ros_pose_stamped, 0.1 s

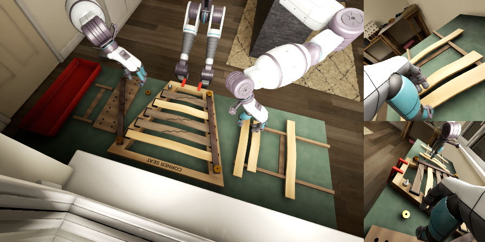R 620 -238 123, 3 0 -100, 26 96 1, 40, tips 21 27 153, 34 88 155, 9 88 155. L 713 333 63, 0 0 -100, -9 -100 0, 42, tips 21 -27 154, 34 -89 154, 9 -89 154. Base. Camera 1154 88 789, -47 -7 -88, -21 98 3
right_pose: {position: {x: 0.6196, y: -0.2382, z: 0.1235}, orientation: {x: 0.133, y: 0.991, z: 0.001, w: 0.017}}
right_gripper: {position: 0.0405}
right_thumb: {thumb_x: 0.0207, thumb_y: 0.0275, thumb_z: 0.1528}
right_index: {index_x: 0.0339, index_y: 0.0883, index_z: 0.1548}
right_middle: {middle_x: 0.0085, middle_y: 0.0885, middle_z: 0.1546}
left_pose: {position: {x: 0.7126, y: 0.3334, z: 0.0625}, orientation: {x: -0.999, y: 0.045, z: -0.001, w: 0.001}}
left_gripper: {position: 0.0417}
left_thumb: {thumb_x: 0.0214, thumb_y: -0.0269, thumb_z: 0.1535}
left_index: {index_x: 0.0338, index_y: -0.0889, index_z: 0.1543}
left_middle: {middle_x: 0.0091, middle_y: -0.0892, middle_z: 0.1544}
base: {forward: 0.0000, left: 0.0000, turn_left: 0.000}

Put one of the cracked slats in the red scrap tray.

right_pose: {position: {x: 0.6353, y: -0.2081, z: 0.1234}, orientation: {x: 0.215, y: 0.976, z: 0.003, w: 0.020}}
right_gripper: {position: 0.0404}
right_thumb: {thumb_x: 0.0209, thumb_y: 0.0280, thumb_z: 0.1532}
right_index: {index_x: 0.0339, index_y: 0.0878, index_z: 0.1548}
right_middle: {middle_x: 0.0085, middle_y: 0.0886, middle_z: 0.1545}
left_pose: {position: {x: 0.7124, y: 0.3334, z: 0.0626}, orientation: {x: -0.999, y: 0.045, z: -0.001, w: 0.000}}
left_gripper: {position: 0.0416}
left_thumb: {thumb_x: 0.0216, thumb_y: -0.0269, thumb_z: 0.1535}
left_index: {index_x: 0.0338, index_y: -0.0888, index_z: 0.1543}
left_middle: {middle_x: 0.0090, middle_y: -0.0898, middle_z: 0.1544}
